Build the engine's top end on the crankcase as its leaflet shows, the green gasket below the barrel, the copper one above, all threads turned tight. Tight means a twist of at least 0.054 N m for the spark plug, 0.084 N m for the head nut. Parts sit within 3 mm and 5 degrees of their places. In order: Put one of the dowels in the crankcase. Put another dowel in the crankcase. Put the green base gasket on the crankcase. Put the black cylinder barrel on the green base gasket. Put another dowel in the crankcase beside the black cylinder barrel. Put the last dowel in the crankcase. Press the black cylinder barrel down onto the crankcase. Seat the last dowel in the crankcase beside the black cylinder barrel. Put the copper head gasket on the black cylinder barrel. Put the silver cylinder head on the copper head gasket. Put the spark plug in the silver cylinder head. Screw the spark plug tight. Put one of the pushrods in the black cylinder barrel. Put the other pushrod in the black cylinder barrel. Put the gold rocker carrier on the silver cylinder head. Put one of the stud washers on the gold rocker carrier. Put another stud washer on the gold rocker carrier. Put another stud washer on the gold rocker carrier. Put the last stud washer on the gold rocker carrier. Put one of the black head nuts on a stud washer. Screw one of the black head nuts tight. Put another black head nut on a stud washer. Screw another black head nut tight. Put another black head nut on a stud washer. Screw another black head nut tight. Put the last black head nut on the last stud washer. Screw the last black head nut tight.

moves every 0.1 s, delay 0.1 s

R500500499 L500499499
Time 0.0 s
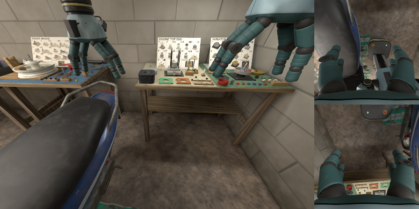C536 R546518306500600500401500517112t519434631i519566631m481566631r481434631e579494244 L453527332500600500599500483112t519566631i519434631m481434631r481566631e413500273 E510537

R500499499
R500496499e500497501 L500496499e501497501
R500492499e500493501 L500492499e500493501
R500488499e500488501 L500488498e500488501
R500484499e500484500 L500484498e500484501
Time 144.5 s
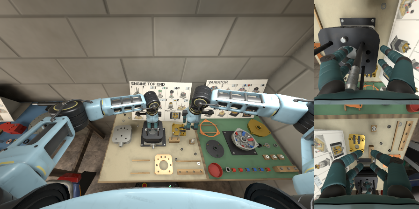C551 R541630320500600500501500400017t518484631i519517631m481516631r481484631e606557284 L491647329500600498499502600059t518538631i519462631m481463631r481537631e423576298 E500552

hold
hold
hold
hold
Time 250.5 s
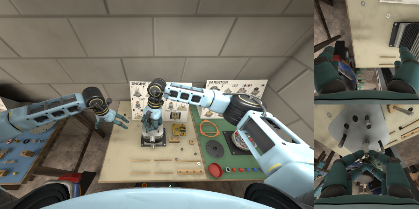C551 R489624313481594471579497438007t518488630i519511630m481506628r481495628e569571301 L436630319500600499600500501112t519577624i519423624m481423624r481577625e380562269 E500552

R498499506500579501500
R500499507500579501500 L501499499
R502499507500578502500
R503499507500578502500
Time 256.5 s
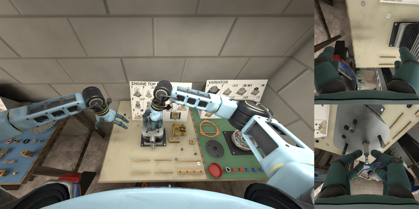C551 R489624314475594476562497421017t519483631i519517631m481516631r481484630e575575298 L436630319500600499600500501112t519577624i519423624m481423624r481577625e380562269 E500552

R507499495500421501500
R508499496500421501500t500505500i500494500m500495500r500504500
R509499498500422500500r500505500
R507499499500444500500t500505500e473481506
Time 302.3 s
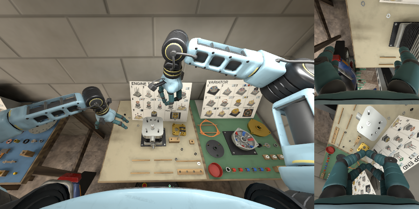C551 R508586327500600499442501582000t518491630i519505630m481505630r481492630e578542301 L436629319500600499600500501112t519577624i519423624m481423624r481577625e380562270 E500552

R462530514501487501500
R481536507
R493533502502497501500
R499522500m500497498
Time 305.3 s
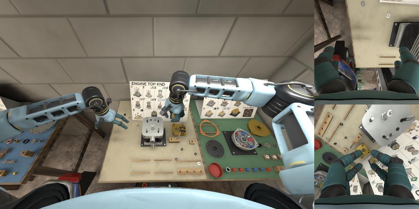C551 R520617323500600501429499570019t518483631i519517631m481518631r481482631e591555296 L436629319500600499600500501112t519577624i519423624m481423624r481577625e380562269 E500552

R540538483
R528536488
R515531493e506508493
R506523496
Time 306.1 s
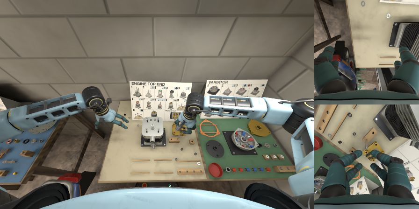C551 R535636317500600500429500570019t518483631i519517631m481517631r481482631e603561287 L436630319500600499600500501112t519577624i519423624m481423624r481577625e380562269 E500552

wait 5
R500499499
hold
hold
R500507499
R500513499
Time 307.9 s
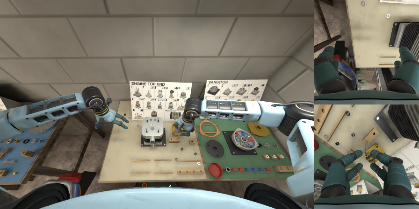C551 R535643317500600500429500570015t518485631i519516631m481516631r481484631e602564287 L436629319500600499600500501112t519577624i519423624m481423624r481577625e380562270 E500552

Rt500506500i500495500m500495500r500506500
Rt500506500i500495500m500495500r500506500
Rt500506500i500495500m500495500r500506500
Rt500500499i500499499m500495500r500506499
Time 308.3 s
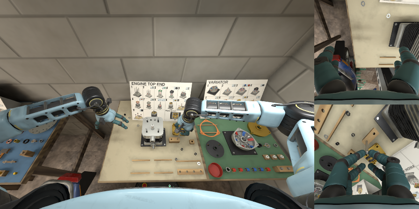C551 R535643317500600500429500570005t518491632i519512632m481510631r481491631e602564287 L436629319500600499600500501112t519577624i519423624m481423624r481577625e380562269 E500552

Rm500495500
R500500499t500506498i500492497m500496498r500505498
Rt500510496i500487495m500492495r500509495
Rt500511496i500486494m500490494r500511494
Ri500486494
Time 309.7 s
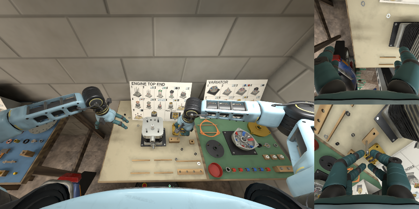C551 R535643317500600500429500570013t518487631i519516632m481511630r481490631e602564287 L436629319500600499600500501112t519577624i519423624m481423624r481577625e380562270 E500552

Rr500496500
R500500499
R500502499m500501500
R500503499t500506500i500496500m500495500r500504500
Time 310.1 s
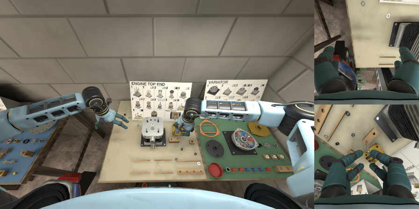C551 R535643317500600500429500570015t518485631i519516631m481515631r481485631e602564287 L436629319500600499600500501112t519577624i519423624m481423624r481577625e380562269 E500552

hold
Rt500506500i500496501m500495500
Rt500506499i500496500m500495499r500504500
R501500499t500506500i500495500m500495500r500504500
Rt500501499i500500499m500495500r500504500
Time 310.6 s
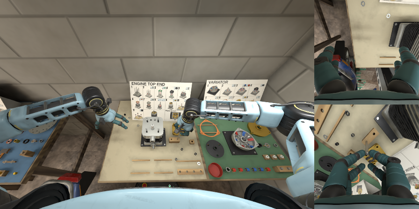C551 R535644317500600500429500570006t518491632i519512631m481510631r481489631e601564287 L436629319500600499600500501112t519577624i519423624m481423624r481577625e380562269 E500552

Ri500500499m500496500r500504500
Rt500503499i500497499m500499500r500501500
Rt500507498i500491497m500495497r500505497
Rt500509497i500487495m500491495r500509495
hold
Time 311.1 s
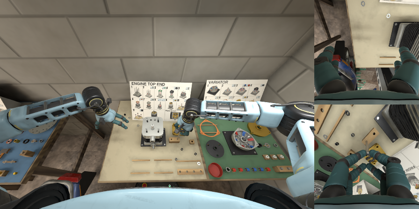C551 R535644317500600500429500570003t518493631i519512631m481505630r481493630e602564287 L436629319500600499600500501112t519577624i519423624m481423624r481577625e380562269 E500552

hold
R500489499
R500478499
R500468499
R500464499
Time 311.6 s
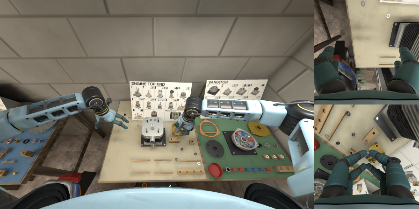C551 R535640317500600500429500570003t518493631i519512631m481505630r481493630e602563287 L436629319500600499600500501112t519577624i519423624m481423624r481577625e380562269 E500552

R499458500
R496453501
R488444503
R482437506
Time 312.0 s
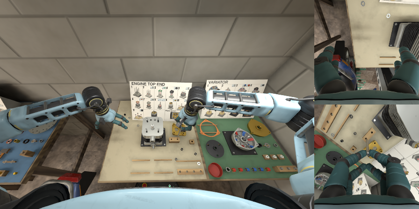C551 R534626317500600501429499570003t518493631i519512631m481505630r481493630e604558286 L436629319500600499600500501112t519577624i519423624m481423624r481577625e379562270 E500552

R477431508
R474429509e477469518
R468431511
R461436513
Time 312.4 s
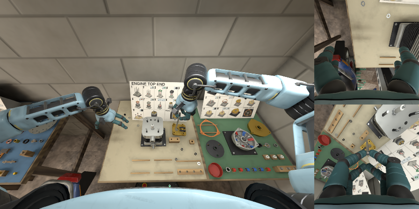C551 R527603320500600501429499570003t518493631i519512631m481505630r481493630e599550291 L436629319500600499600500500112t519577624i519423624m481423624r481577625e380561269 E500552

R451449517
R441464521
R434479524
R432493525
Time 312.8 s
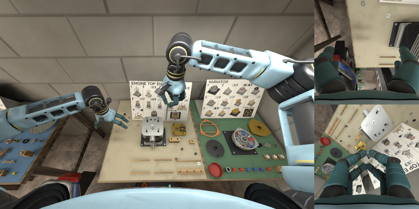C551 R511587327500600500429501570003t518493631i519512631m481505630r481493630e584541299 L436629319500600499600500501112t519577624i519423624m481423624r481577625e379561270 E500552

R444511520
R461526513
R480532506
R493530502
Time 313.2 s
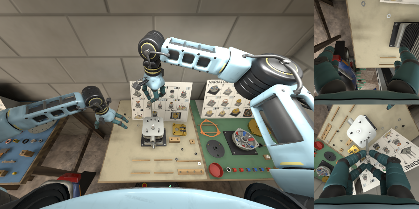C551 R494590333501600499429501570003t518493631i519512631m481505630r481493630e565541304 L437629319500600499600500501112t519577624i519423624m481423624r481577625e380561269 E500552

R499521500501500501500
hold
hold
R500501499
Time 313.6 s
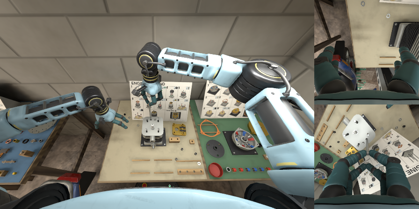C551 R492597333500600500429500570003t518493631i519512631m481505630r481493630e563545305 L436629319500600499600500500112t519577624i519423624m481423624r481577625e380561269 E500552

hold
hold
hold
hold
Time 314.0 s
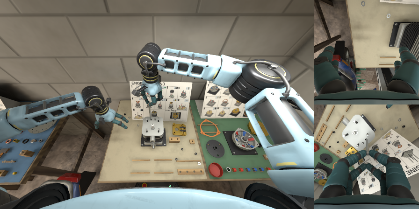C551 R492597334500600500429500570003t518493631i519512631m481505630r481493630e563545305 L436629319500600499600500501112t519577624i519423624m481423624r481577625e380561269 E500552

hold
R502499499
hold
hold
hold
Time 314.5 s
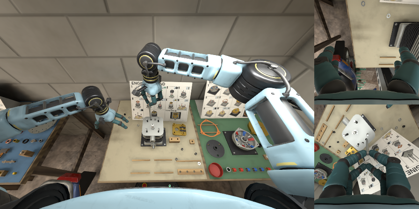C551 R492597334500600500429500570003t518493631i519512631m481505630r481493630e563545305 L436629319500600499600500501112t519577624i519423624m481423624r481577625e380561269 E500552

R503503497
R503506496501500501500
R503508496
R503508498
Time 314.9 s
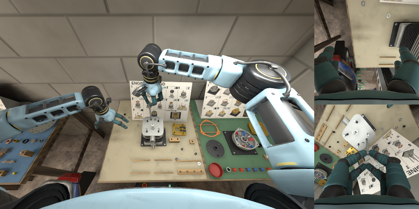C551 R492598333500600500429500570003t518493631i519512631m481505630r481493630e564545305 L436629319500600499600500501112t519577624i519423624m481423624r481577625e380561269 E500552

R502508498
R501507498
R501506498
R501506499
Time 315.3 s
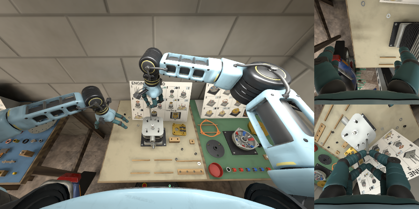C551 R493601333499600501429499570003t518493631i519512631m481505630r481493630e565546305 L436629319500600499600500501112t519577624i519423624m481423624r481577625e380561269 E500552

R502506499
R502505499
R501503499
hold
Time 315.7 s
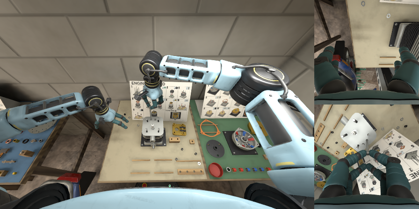C551 R493603333499600501429499570003t518493631i519512631m481505630r481493630e565547305 L436629319500600499600500501112t519577624i519423624m481423624r481577625e380561269 E500552

hold
hold
R501510498
R502520498
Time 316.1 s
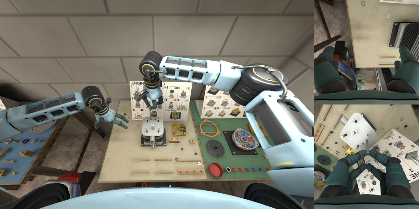C551 R493603333499600501429499570003t518493631i519512631m481505630r481493630e565548305 L436629319500600499600500501112t519577624i519423624m481423624r481577625e380561269 E500552

R502531499
R502536499
R501539499
R501540498
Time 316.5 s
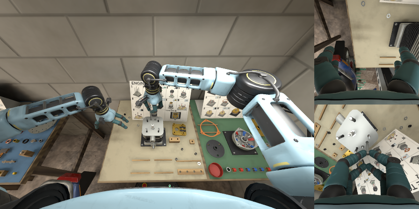C551 R493614333500600500429499570000t518494631i519511631m481504630r481494630e565552305 L436629319500600499600500501112t519577624i519423624m481423624r481577625e380561269 E500552

R501538498
R501533499501500500500
R502526499
R501519499
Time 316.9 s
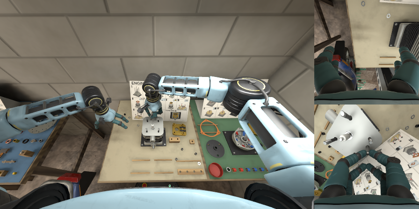C551 R493626333500600501429499570003t518493631i519512631m481505630r481493630e563557305 L436629319500600499600500501112t519577624i519423624m481423624r481577625e380561269 E500552

R501515498
R501512499t500503499i500493498m500496498r500505499
R501509499t500497501i500502501m500501500r500499501
Rt500492501i500509502m500506501r500494501
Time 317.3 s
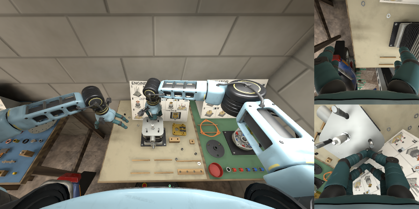C551 R493630333499600501429499570000t518496630i519506629m481504630r481494630e563560305 L436629319500600499600500501112t519577624i519423624m481423624r481577625e380561269 E500552

Rt500491501i500512503m500508501r500492501
Rt500491500i500516503m500508500
Ri500515503m500506500r500495500
Rt500498500i500505501m500504500
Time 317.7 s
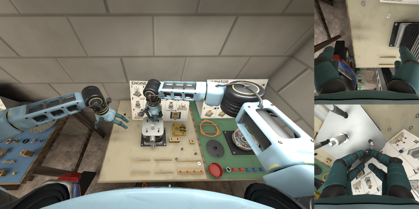C551 R493632333500600501429499570015t518486631i519517631m481512631r481487631e563561304 L436629319500600499600500501112t519577624i519423624m481423624r481577625e380561269 E500552

Ri500497500
Ri500494500r500499500
hold
hold
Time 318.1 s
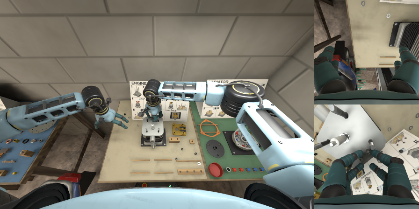C551 R493632333500600501429499570016t518485631i519517631m481515631r481485631e563561304 L436629319500600500600500501112t519577624i519423624m481423624r481577625e380561269 E500552

hold
hold
R501490498 L506506503501506500500
R502480498500501500500t500494500i500506500m500506500r500494500 L511515508501513500500
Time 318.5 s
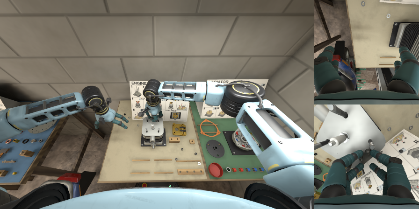C551 R493632333500600501429499570014t518485631i519515631m481515631r481485631e563561304 L436629319500600499600500500112t519577624i519423624m481423624r481577625e380561269 E500552

R504471500500504500500t500482500i500518500m500518500r500482500 L518526515500522500500
R507468503500510500500t500471500i500529500m500529500r500471500 L523534520500529500500
R511471506500520500500t500464500i500537500m500537500r500463500 L526540524500535500500e528516530
R516475509500529500500 L529544525501538499500
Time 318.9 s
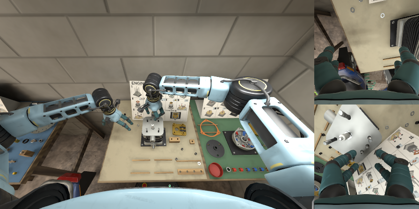C551 R494623334500600501433499575053t518464632i519533632m481533631r481467631e564557305 L442638324500600499597500475112t519577624i519423624m481423624r481577624e384565275 E500552

R519479510500536500500 L530545526501540499500
R522481510499539500500 L530546526502540499500
R521485508499540500500 L528543525502537500500
R521488505500540500500 L526539523502534500500
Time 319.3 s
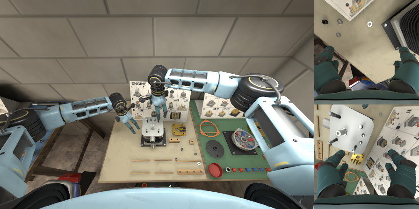C551 R500617337500600501468499595096t518444631i519556632m481556631r481444631e568554304 L451654333500600498577499436112t519577624i519423624m481423624r481577624e395572285 E500552

R519493502500540500500 L521531518502528500500
R519496499500540500500 L516523513501521499500
R518498498500541500500 L510513507501513499500
R517499497500541500500 L505506503
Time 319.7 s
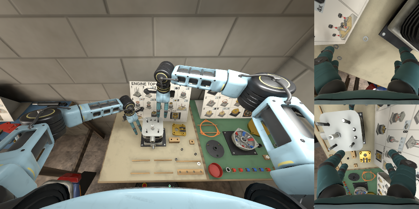C551 R506615338500600501513499599097t518444631i519557632m481556631r481444631e573553303 L457664339500600499554499416112t519577624i519423624m481423624r481577624e406577290 E500552

R517500497500541500500
R517500496500540500500
R518500497500540500500
R518499497500540500500e512498496
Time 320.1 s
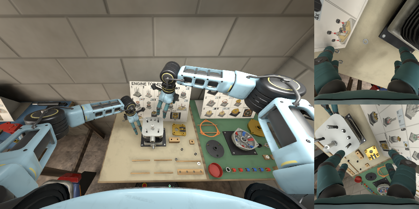C551 R511615337500600501557499582097t518444631i519557632m481556631r481444631e578553302 L458665340500600499551499414112t519577624i519423624m481423624r481577624e408578291 E500552

R517499497499541500500e513498495
R517499497499541500500e511497496
R517500497500541500500
R517500497500540500500
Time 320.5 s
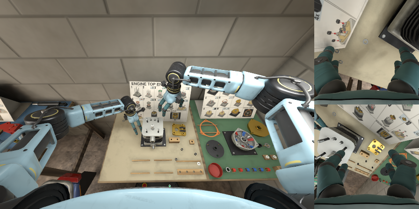C551 R517615337500600500588500548097t518444631i519557632m481556631r481444631e583553300 L458665340500600500551499414112t519577624i519423624m481423624r481577624e408578291 E500552

R516499497500540500500
R516499498500540500500
R515499498500540500500
R515500498500541500500
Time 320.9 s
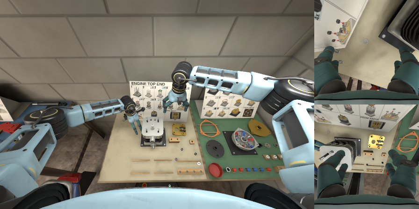C551 R522614336500600500600500504097t518444631i519557632m481556631r481444631e588552298 L458664340500600500551499414112t519577624i519423624m481423624r481577624e408578291 E500552

R515500498500541500500
R515500498500540500500
R516499498500540500500
R516500498500540500500
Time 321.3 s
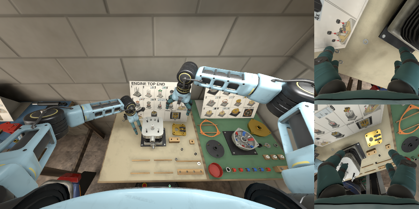C551 R527614336500600500591500458097t518444631i519557632m481556631r481444631e591553296 L458664340500600500551499414112t519577624i519423624m481423624r481577624e408578291 E500552

R515502497500541500500
R514508497500541500500
R512524497500540500500
R509542497500539500500
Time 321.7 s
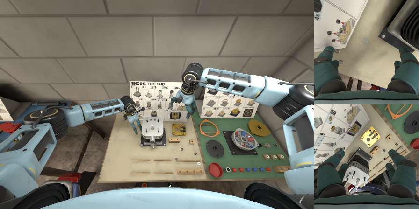C551 R532616336500600500562500422097t518444631i519557632m481556631r481444631e595553293 L458664340500600500551499414112t519577624i519423624m481423624r481577624e408578291 E500552

R506559496499537500500e496522500
R503570495500535500500
R502575494500532500500
R501577494501530500500
